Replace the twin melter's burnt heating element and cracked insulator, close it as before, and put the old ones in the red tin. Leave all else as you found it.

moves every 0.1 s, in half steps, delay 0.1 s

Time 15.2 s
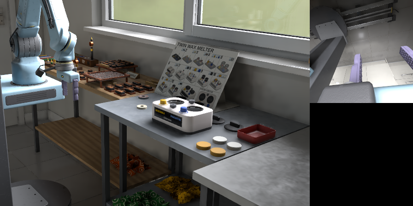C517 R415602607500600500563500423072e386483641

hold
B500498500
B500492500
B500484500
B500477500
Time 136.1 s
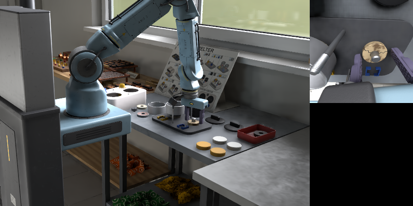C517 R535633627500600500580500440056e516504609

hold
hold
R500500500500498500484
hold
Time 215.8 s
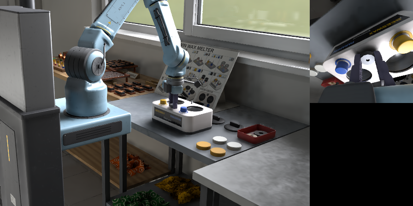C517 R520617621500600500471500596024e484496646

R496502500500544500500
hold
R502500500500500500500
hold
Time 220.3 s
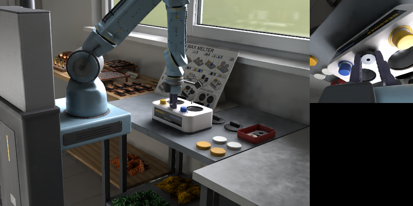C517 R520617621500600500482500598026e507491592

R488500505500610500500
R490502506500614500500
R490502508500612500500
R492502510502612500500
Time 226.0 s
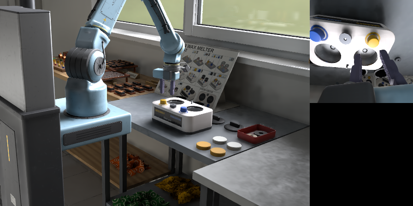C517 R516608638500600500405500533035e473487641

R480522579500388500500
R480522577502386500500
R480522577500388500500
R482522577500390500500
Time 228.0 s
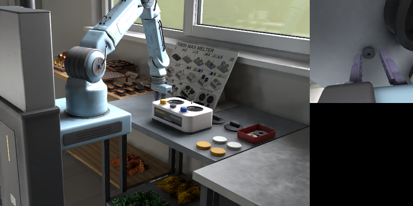C517 R505635690500600500563500422035e485512659

R504506496
hold
hold
R500500500500500500483
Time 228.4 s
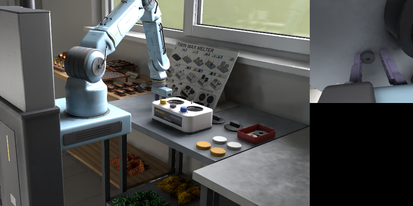C517 R505637689500600501563500422035e486512659

hold
hold
hold
hold
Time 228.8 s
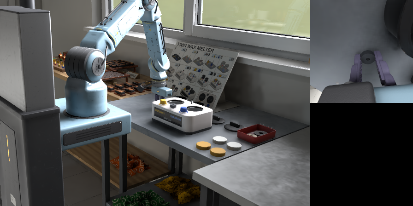C517 R505637689500600501563500422025e486512659

hold
R500500500500500500492
hold
hold
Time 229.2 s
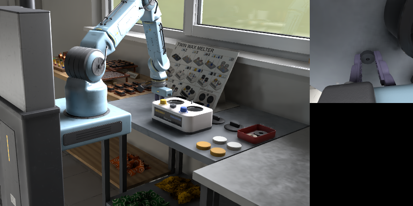C517 R505637689500600500563500422024e486512659

hold
hold
R500486500
R500472500
R500454500
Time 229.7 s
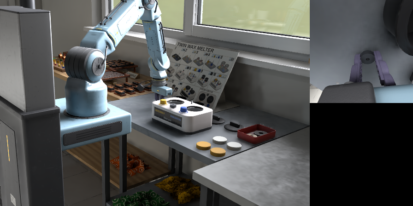C517 R505635689500600501563500422024e486511659

R502442498498496500500
R511434483498470500500
R524438467500442500500
R538452450500414500500
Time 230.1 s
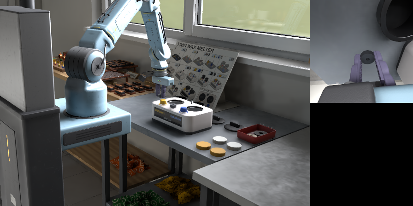C517 R507623687500600500574500432024e484503653

R543466442500396500500
R545472440500390500500
R543474442500394500500
R541474442500396500500
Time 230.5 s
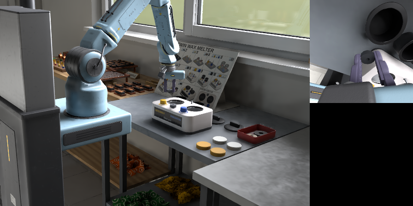C517 R517614673500600500599500511024e496496632

R541476442500398500500
R540476446500402500500
R538476448500406500500
R538476450500408500500
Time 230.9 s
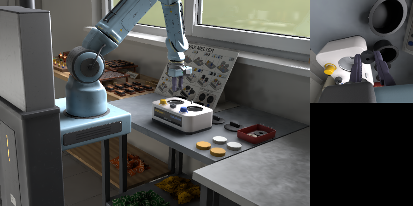C517 R525609661500600500566500575024e504494616

R538478450500408500500
R536478450500410500500
R534480452500412500500
R536480450500410500500
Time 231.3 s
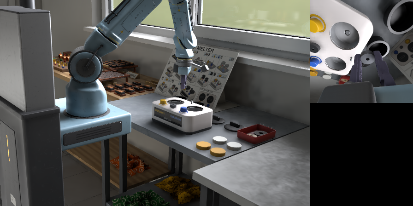C517 R532605652500600500513500599024e507493605

R538484450500412500500e525514425
R536504452500414500500e539532424
R534528456500418500500e541540440
R523538471500444500500
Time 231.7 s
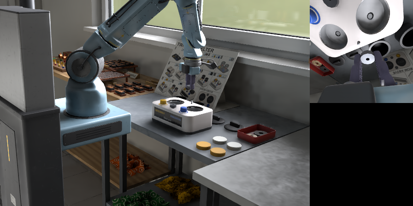C517 R540604641500600500450500587024e513496589

R509536486500474500500
R502522496500492500500
hold
hold
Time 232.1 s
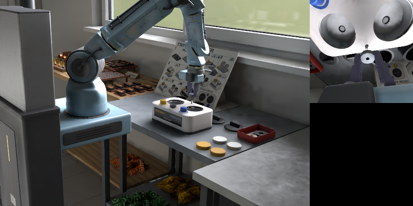C517 R542610638500600500434500575024e518502585

hold
R498502500
R496502498
R498506498
R500508498
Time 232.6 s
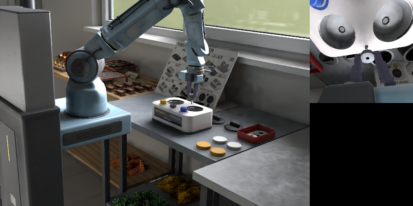C517 R541610638500600500434500575024e518502585

R500512500
R500512500
R500512500
R500510500
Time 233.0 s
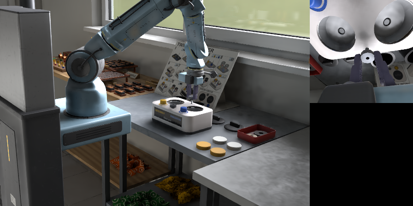C517 R541613638500600500435500576024e519503586

R500510500
R500512500
R500500500
hold
